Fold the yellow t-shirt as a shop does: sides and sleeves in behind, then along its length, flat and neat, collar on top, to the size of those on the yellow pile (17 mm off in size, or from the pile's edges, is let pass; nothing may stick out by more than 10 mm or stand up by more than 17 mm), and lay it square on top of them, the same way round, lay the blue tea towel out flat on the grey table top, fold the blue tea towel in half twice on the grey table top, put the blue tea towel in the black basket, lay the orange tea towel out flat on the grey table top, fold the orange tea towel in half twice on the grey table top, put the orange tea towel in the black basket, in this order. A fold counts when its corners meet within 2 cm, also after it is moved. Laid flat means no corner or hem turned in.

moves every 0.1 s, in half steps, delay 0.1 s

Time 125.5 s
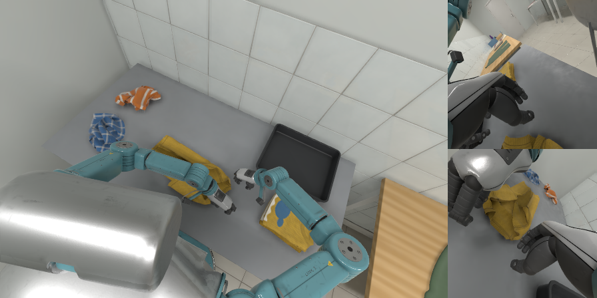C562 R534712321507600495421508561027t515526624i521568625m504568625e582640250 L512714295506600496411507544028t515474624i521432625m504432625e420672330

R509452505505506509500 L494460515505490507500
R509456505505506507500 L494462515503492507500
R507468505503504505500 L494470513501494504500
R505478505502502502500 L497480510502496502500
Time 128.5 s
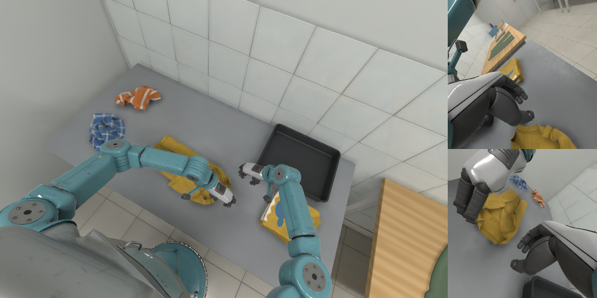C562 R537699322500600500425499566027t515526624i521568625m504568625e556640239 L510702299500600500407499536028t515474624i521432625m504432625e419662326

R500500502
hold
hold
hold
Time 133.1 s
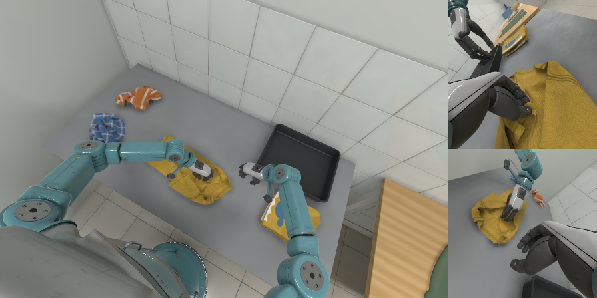C562 R537700322500600500425500566027t515526624i521568625m504568625e555640239 L489723330500600500401500516006t515464625i521444626m504442625e396665325

Lt500495500i500507499m500505500
Lt500494500i500507499m500505500
Lt500493499i500506498m500505500
Lm500506500
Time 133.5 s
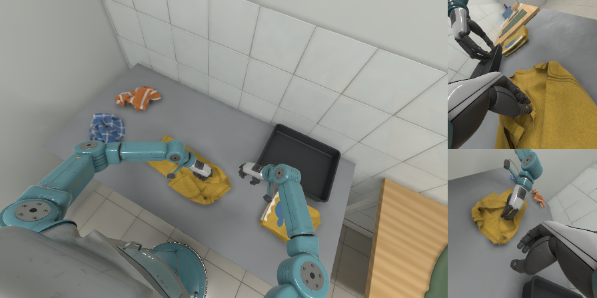C562 R537700322500600500425500566027t515526624i521568625m504568625e555640239 L489723330500600500401500516000t515462626i522448626m504448626e396665325

Lt500489496i499507497m500503498
Lt502473490i497516493m500507496
Lt505460481i496525488m501511493
Lt506456477i495526486m501512493
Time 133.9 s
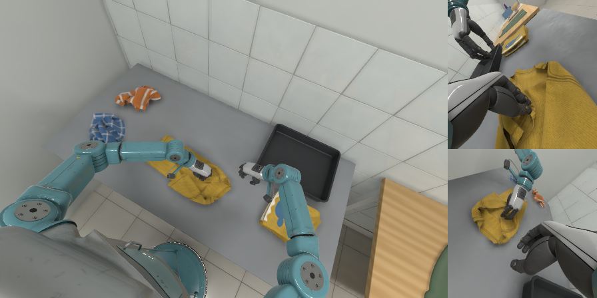C562 R537700322500600500425500566027t515526624i521568625m504568625e555640239 L489723330500600500401500516000t514462626i523452625m504451625e396665325

hold
Li495525486
hold
hold
L500496500
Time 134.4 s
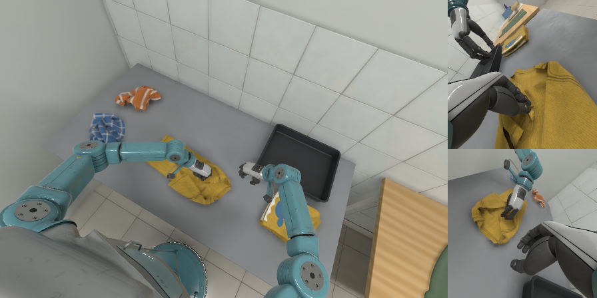C562 R537700322500600500425500566027t515526624i521568625m504568625e555640239 L489723330500600500401500516000t512460625i522452625m504451625e396665325

L502492502
L504484503
L506476503
L509466505
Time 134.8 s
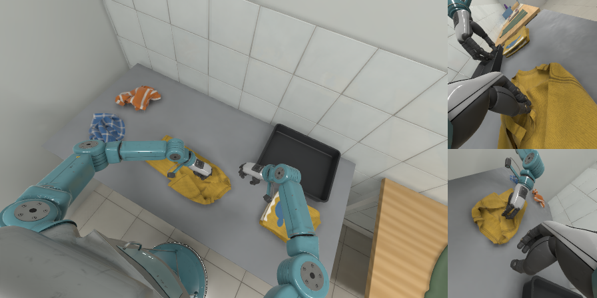C562 R537700322500600500425500566027t515526624i521568625m504568625e555640239 L490720331500600500401500516000t512460625i522452625m504451625e396665326

L511462510502498500500
L513462510
L515464510e514480512
L516466513
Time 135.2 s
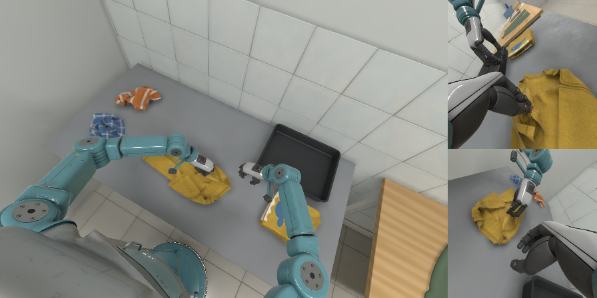C562 R537700322500600500425500566027t515526624i521568625m504568625e555640239 L492712333500600501401500515000t512460625i522452625m504451625e398662327

L518468515500498500500
L522468515
L524468516500498500500
L528472518500498500500
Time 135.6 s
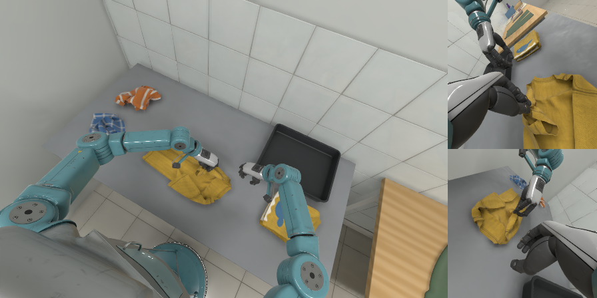C562 R537700322500600500425500566027t515526624i521568625m504568625e555640239 L496706336500600501401500514000t512459625i522452625m504451625e402658329

L528474518500496500500
L530476519
L531478521500498500500
L531482523
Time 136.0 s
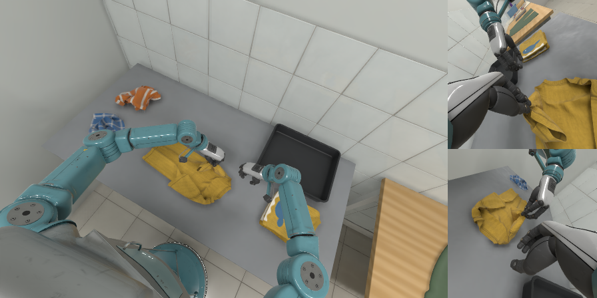C562 R537700322500600500425500566027t515526624i521568625m504568625e555640239 L502701339500600500401500512000t512459625i522452625m504451625e408656330

L531486523
L531488523
L531488523
L529492521
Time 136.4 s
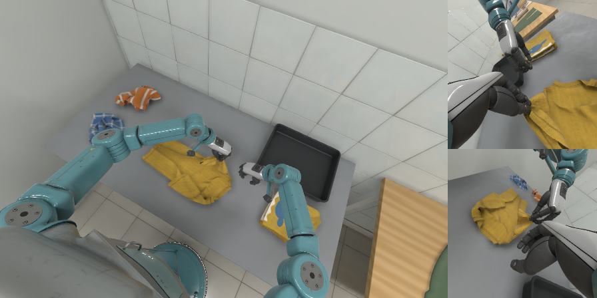C562 R537700322500600500425500566027t515526624i521568625m504568625e555640239 L509697345500600500401500512000t512459625i522452625m504451625e416653330

L524494516
L515496510
L507498507
hold
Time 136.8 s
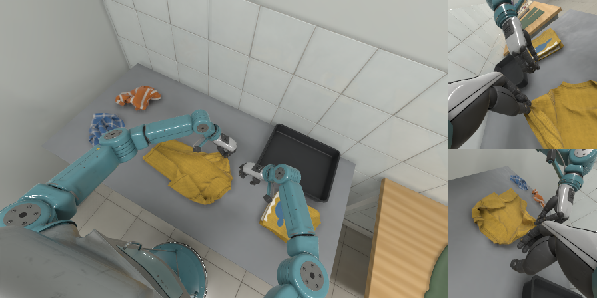C562 R537700322500600500425500566027t515526624i521568625m504568625e555640239 L513696348500600500401500512000t512459625i522452625m504451625e423652330

hold
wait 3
R496500497
R489500492500502500500
R476502484500504500500
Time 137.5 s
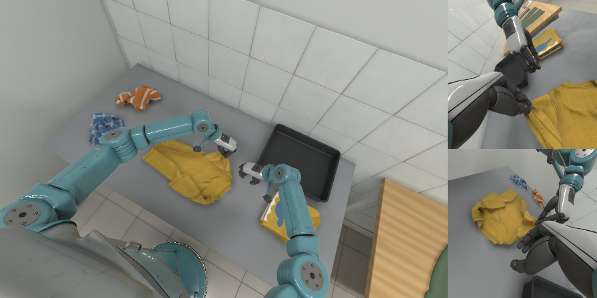C562 R537700322500600500425500566027t515526624i521568625m504568625e555640239 L514696348500600500401500512000t512459625i522452625m504451625e423651330

R463504476500506500500
R450504468500508500500
R440506467500508500500
R434506470500508500500
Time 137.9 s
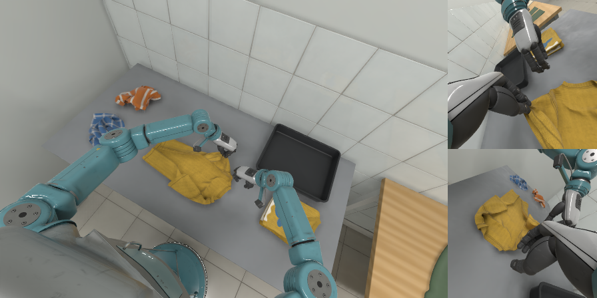C562 R530700317500600500428500569027t515526624i521568625m504568625e559640234 L514696348500600500401500512000t512459625i522452625m504451625e423651330

R433508474500510500500e509488493
R434510482500510502500e502486502
R435512490500510502500e494490511 L500500500
R436510499500510500500e485498522
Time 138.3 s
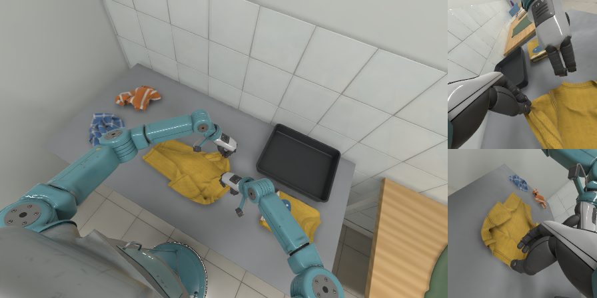C562 R516702312500600500433500574027t515526624i521568625m504568625e561638232 L514696348500600500401500512000t512459625i522452625m504451625e423652330

R437512505500508500500
R433514512500508500500
R433516516500508500500
R430516520500508500500
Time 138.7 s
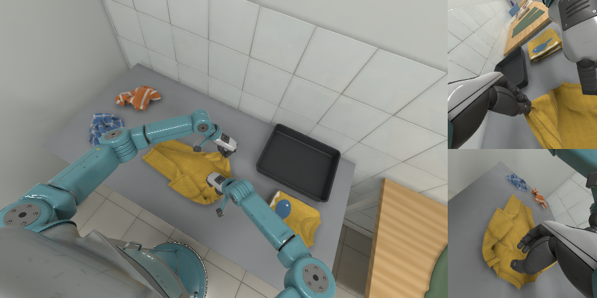C562 R504704312500600500437500578027t515526624i521568625m504568625e557639238 L514696348500600501401500512000t512459625i522452625m504451625e423651330

R430516524500506500500
R431520526500506500500
R435522529500506500500e448516539
R438524533502506500500e446516537
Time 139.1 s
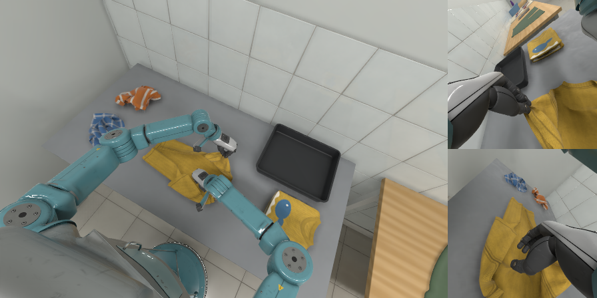C562 R488708317500600500441501581027t515526624i521568625m504568625e547642246 L514696348500600500401500512000t512459625i522452625m504451625e423651330

R444526536e442518534
R455524534
R465520531500502500500e453524517
R477514521e467526507
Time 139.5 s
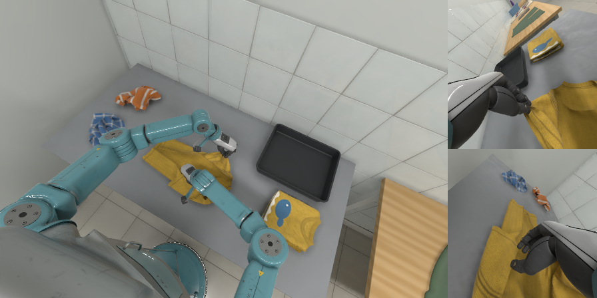C562 R475714325500600500444500583027t515526624i521568625m504568625e535646253 L514696348500600500401500512000t512459625i522452625m504451625e423651330

R488508512e482520501
R495502505
hold
hold
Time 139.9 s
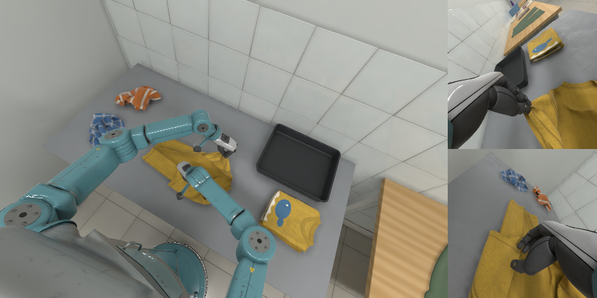C562 R471716328500600500444501583027t515526624i521568625m504568625e530650255 L514696348500600500401500512000t512459625i522452625m504451625e423652330

hold
R500504500
R498508500e497514495
R496512501e493522493
R496512501e491522493
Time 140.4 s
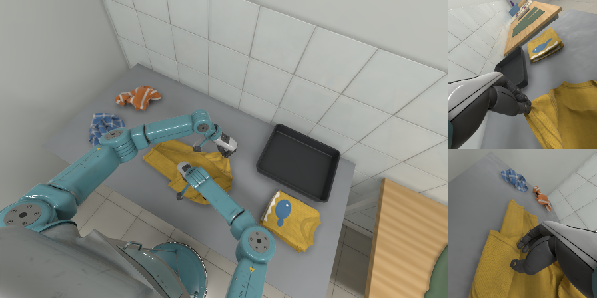C562 R471717328500600500444500583027t515526624i521568625m504568625e530651254 L514696348500600500401500512000t512459625i522452625m504451625e423652330

R496514499e491520493
R496516499e491520493
R496516501502500502500e491520495
R496514501e491518495
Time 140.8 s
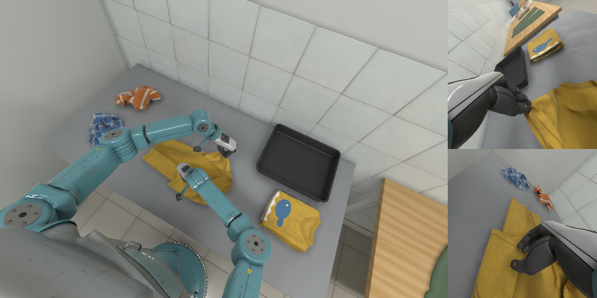C562 R471719328500600500445500583027t515526624i521568625m504568625e528656253 L514696348500600501401500512000t512459625i522452625m504451625e423652330

R496512499
R496510499
hold
hold
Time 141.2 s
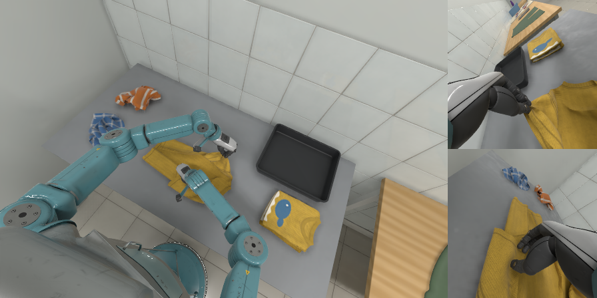C562 R470722328499600500445499583027t515526624i521568625m504568625e526658252 L514696348500600501401500512000t512459625i522452625m504451625e423652330

hold
R502500498t500501500m500499500
R503500496t500505500i500496500m500495500
R503500496
R503502496t500505500m500495500
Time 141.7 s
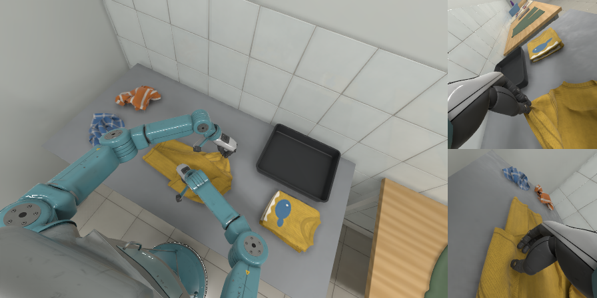C562 R470722328499600501445499583026t515526624i521568625m504568625e527659252 L514696348500600500401500512000t512459625i522452625m504451625e423652330

R503502496t500504500i500496500m500495500
R503500494t500504500i500496500m500495500
R503500494t500504500i500496500m500495500
R503500496t500504500i500496500m500495500
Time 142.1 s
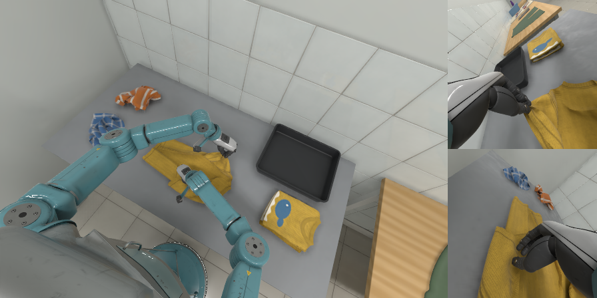C562 R470722327499600501445499583014t515532624i521562625m504560625e528659251 L514696348500600500401500512000t512459625i522452625m504451625e423652330

Rt500504500i500496500m500495500
Rt500504500i500495500m500495500
Rt500505500i500495500m500495500
Rt500505500i500495500m500495500
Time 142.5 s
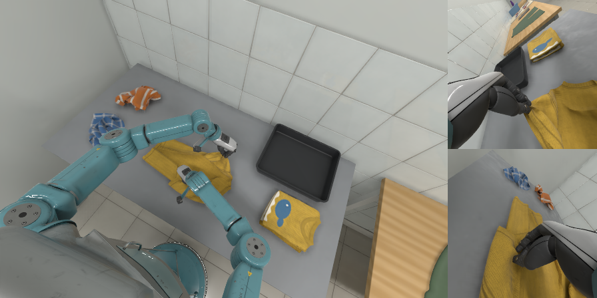C562 R471722327499600501445499583004t515537625i521558625m504554625e528659251 L514696348500600500401500512000t512459625i522452625m504451625e423652330

Rt500505500i500494500m500494500
Rt500506500i500494500m500495500
Rt500507499i500493498
Rt500508499i500493498m500497499
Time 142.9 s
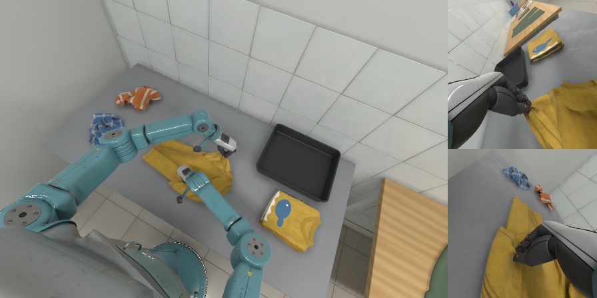C562 R471722327499600501445499583000t515539626i521554627m504549626e528659251 L514696348500600500401500512000t512459625i522452625m504451625e423652330

Rt501518493i499487495m500494496
Rt504532485i498479491m501490494
Rt506545477i496471484m501487492
Rt506542478
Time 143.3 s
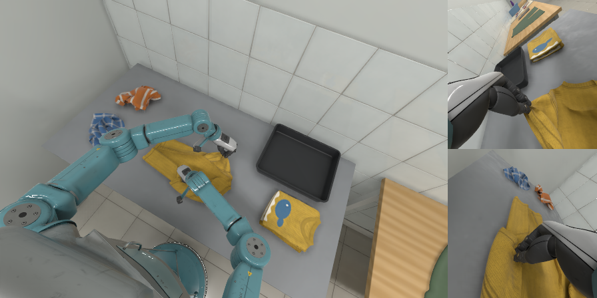C562 R471722327499600501445499583000t514542625i521551626m504545624e528659251 L514696348500600500401500512000t512459625i522452625m504451625e423652330

hold
hold
R502496498
R502490498
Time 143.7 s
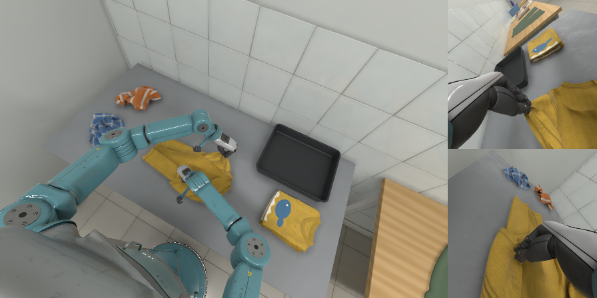C562 R471722327499600500445499583000t515544625i522551626m505543623e528659251 L514696348500600500401500512000t512459625i522452625m504451625e423652330

R503482496
R503474494500502500500 L502500500500498500500
R505466493 L502498500
R508462489498502498500 L502498500
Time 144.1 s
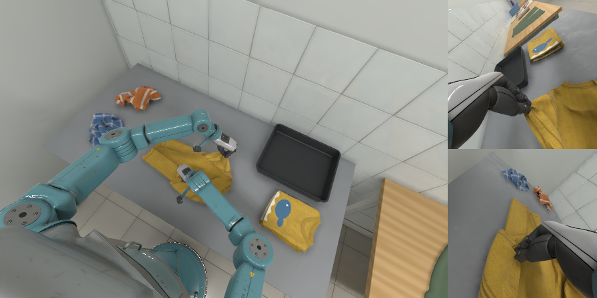C562 R471719326499600501445499583000t515544625i522551626m505543624e530658251 L514696348500600500401500511000t512459625i522452625m504451625e423652330

R508460485498502498500 L502498500
R509460483500504500500 L504498501
R511462483 L504498501
R511464481500502500500 L504498501
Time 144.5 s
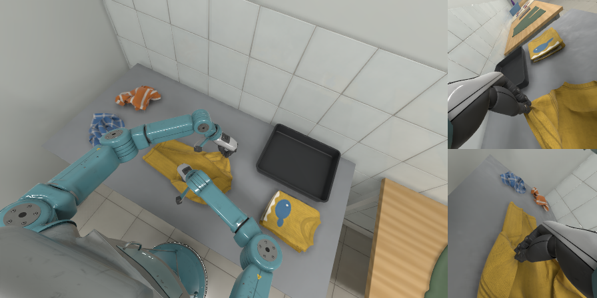C562 R473710323500600500447500585000t515545625i522551626m505543624e535654250 L514696348500600500401500511000t512459625i522452625m504451625e424651330

R511466479498504500500 L504496503
R512468475498506500500 L506496503
R512470471500506500500 L508496501498500500500
R513472468500506500500e528484486 L510498501
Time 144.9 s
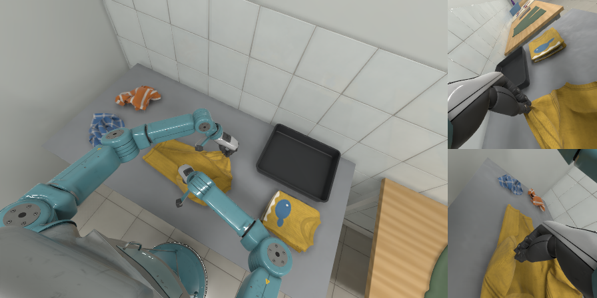C562 R475703318500600500449500586000t515545625i522551626m505543624e540652248 L515695349500600500401500511000t512459625i522452625m504451625e425651329

R513474466500506500500 L510498503
R513476464498506500500 L509496505
R515478464498506500500 L511496506
R513480464500506500500 L512496504
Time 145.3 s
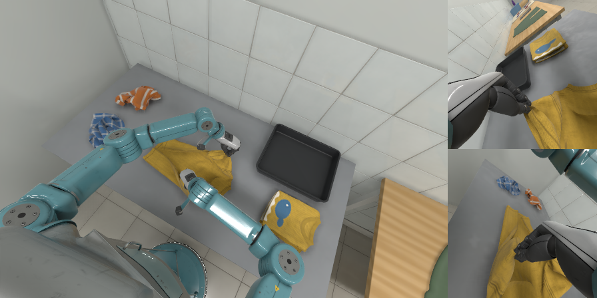C562 R478697311500600500453500588000t515545625i522551626m505543624e547649244 L517694349500600499401500511000t512459625i522452625m504451625e427650329

R513482464500506500500 L512496504
R512486461500506500500 L514494504
R512490461500506500500 L516494504
R510492459498506500500 L516494502
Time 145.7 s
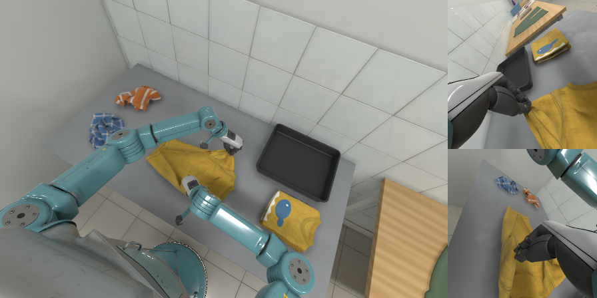C562 R481693303500600500457500590000t515545625i522551626m505543624e552649239 L520693350500600499401500511000t512459625i522452625m504451625e431648328

R508492459498504500500 L518494503
R508492461500504500500 L520494503
R508494461500504500500 L520494503
R507496467498504500500 L516494500
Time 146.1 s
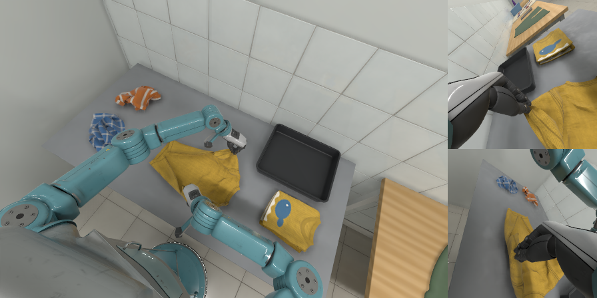C562 R483692295500600500460500592000t515545625i522551626m505543624e556649234 L524692351500600499401500511000t512459625i522452625m504451625e435647327

R506500473498504500500 L514494502
R503500480 L510496501
R502500488 L506498501
R501500494
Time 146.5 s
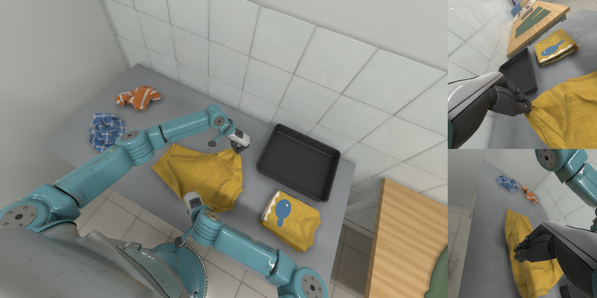C562 R484691288500600500463500593000t515545625i522551626m505543624e558650231 L527691351500600500401500511000t512459625i522452625m504451625e439645325

hold
hold
hold
hold
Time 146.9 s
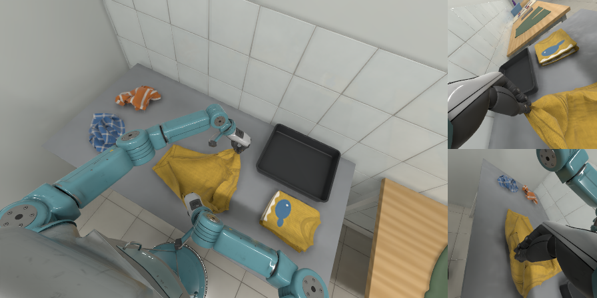C562 R485691288500600500463501593000t515545625i522551626m505543624e558650230 L527691351500600500401500511000t512459625i522452625m504451625e440645325

hold
hold
L502500500
hold
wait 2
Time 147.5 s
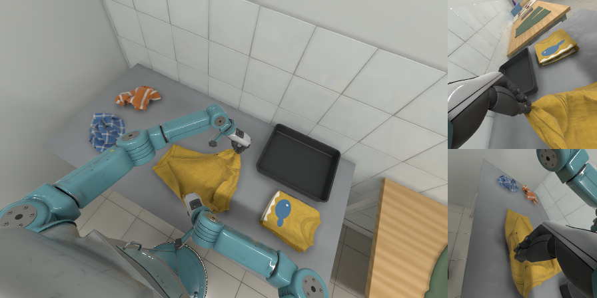C562 R485691288500600500463501593000t515545625i522551626m505543624e558650231 L527691351500600500401500511000t512459625i522452625m504451625e440644325

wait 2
R500500500500502500500
R502500502 L500502500
R508500503500502500500 L500504500500498500500
R512500504502504500500 L502506498
R517500507502506500500 L504510499500498500500
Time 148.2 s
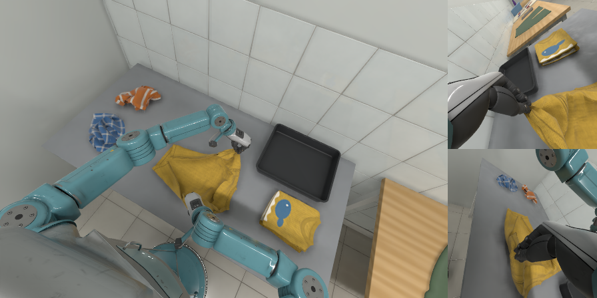C562 R485691288500600499463501593000t515545625i522551626m505543624e558650230 L527691351500600500401500511000t512459625i522452625m504451625e440645325

R523500509500506500500 L507512497502498500500
R527502512500508500500 L507514497502496500500
R529504512500510500500e510492489 L507516497
R530504513500510500500 L506518499500496500500
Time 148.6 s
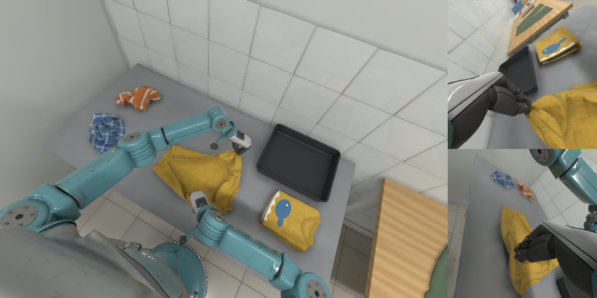C562 R490691290500600500468500595000t515545625i522551626m505543624e560649228 L528694351500600500400500508000t512459625i522452625m504451625e441646324

R532504515500510500500 L508516499
R530506519500510500500 L508516497500496500500
R528508518500510500500 L507514497
R526508518500510500500 L506512499500496500500
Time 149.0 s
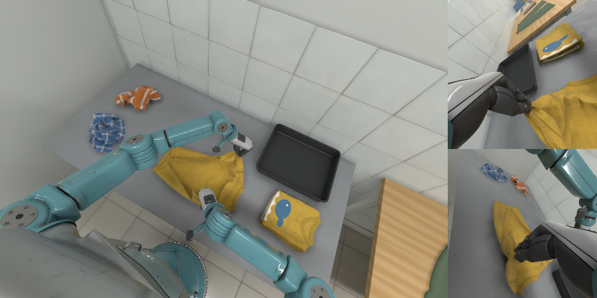C562 R496692293500600500475500597000t514545625i522551626m505543624e561648226 L530697350500600500400500506000t512459625i522452625m504451625e442647322

R523508520502510500500 L506512499500496500500
R523510522502510500500 L507512497500496500500
R523514522500510500500 L504512499500496500500
R521518523500508500500 L504510499500496500500
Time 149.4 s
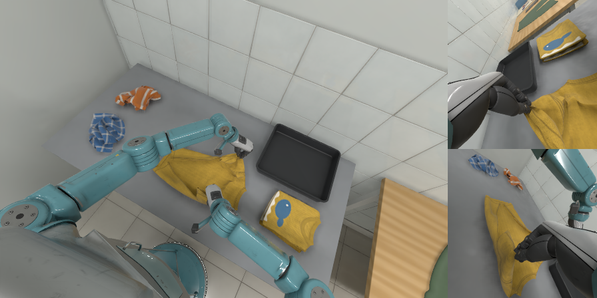C562 R501694297500600501482499598000t514545625i522551626m505543624e561649225 L531700350500600500400500503000t512459625i522452625m504451625e444647321

R519520523500508500500 L506510499500496500500
R519522523500508500500 L506510499500496500500
R519524523500508498500 L506508499500496498500
R519526523500508498500 L504508499502496498500
